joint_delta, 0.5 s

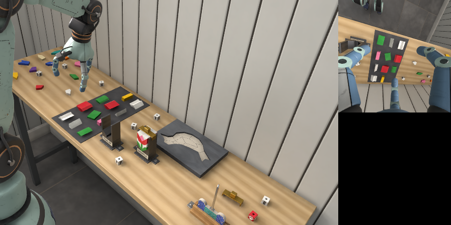R joints -21 3 110 11 64 -60, 340 188 240, -13 19 -97, 25 96 16, 106, tips 0 -64 147, 51 30 147, -51 30 147. Torso joints 275. Base. Camera -158 -640 820, 62 50 -61, 67 -74 8

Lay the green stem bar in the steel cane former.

R566655475680423450469t500516500i487492500m513492500 B500500500
